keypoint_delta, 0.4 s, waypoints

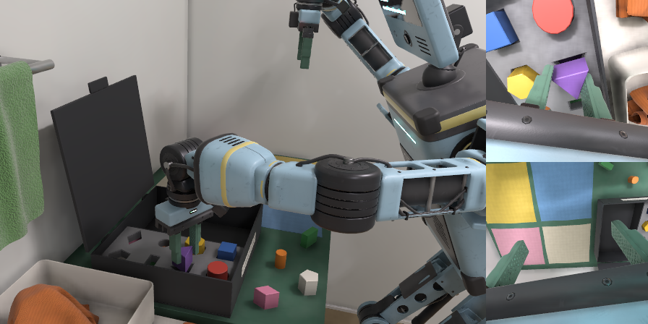R 164 186 1101, 0 100 0, -6 0 -100, 110. L -87 526 729, 1 100 -1, -68 0 -73, 36. Base. Camera 629, 2 40 92, 100 -6 0

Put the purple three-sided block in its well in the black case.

R500500500 L500510500509500509491500491
